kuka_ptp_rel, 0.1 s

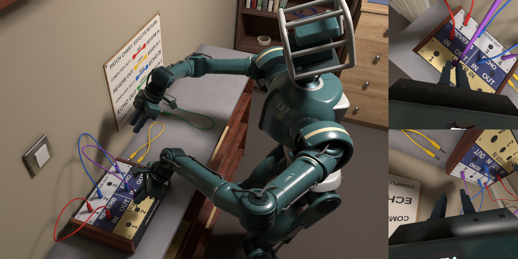R joints 82 23 -62 89 57 -90 42, 597 -70 230, 54 14 -83, -26 97 0, 32. L joints 99 39 -103 96 64 -64 66, 606 172 138, 58 0 -81, 0 -100 0, 13. Torso joints 376. Base. Camera 518 861 1078, -10 -72 -69, -99 15 -1

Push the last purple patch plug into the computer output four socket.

L: PTP_REL {A1 -0.39, A2 -0.01, A3 -0.11, A4 0.05, A5 -0.47, A6 0.23, A7 0.29}
L: GRIP(0.0)
